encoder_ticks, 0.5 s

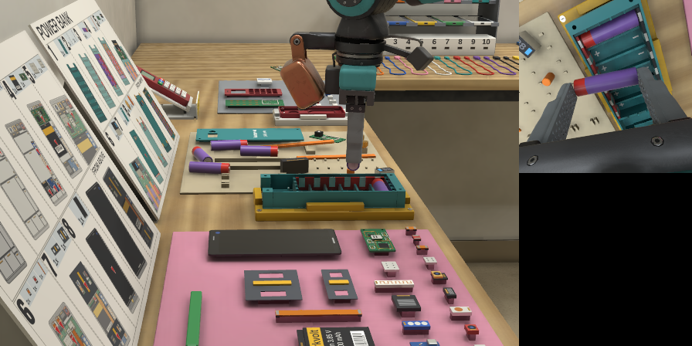R joints 21 6 99 0 75 -23, 671 -232 905, 0 0 -100, -4 100 0, 64. Camera 605 818 1208, 18 -93 -31, -98 -19 1
2284,2117,3170,2046,2900,1783,64

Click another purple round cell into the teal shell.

2277,2091,3220,2049,2878,1665,54
